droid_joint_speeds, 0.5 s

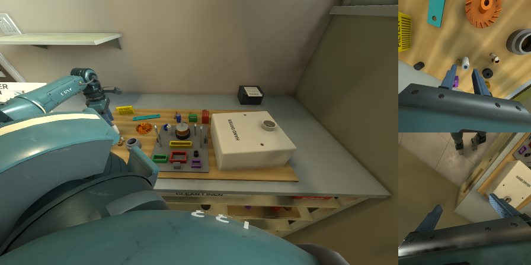R joints 153 27 -121 86 -37 100 -132, 392 -142 434, 0 0 -100, 0 100 0, 110. L joints 106 114 -102 79 -97 91 -64, 181 710 91, 0 1 -100, -49 -87 -1, 36. Torso joints 499. Base. Head 42 43. Camera 91 55 485, 54 49 -68, 67 -74 0

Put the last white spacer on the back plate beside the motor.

[0.00, 0.00, 0.00, 0.00, 0.00, 0.00, 0.00, 0.00, -0.02, -0.01, -0.17, -0.01, 0.04, -0.18, 0.02, 0.89, 0.000, 0.000, 0.000, 0.000, 0.00, 0.00]
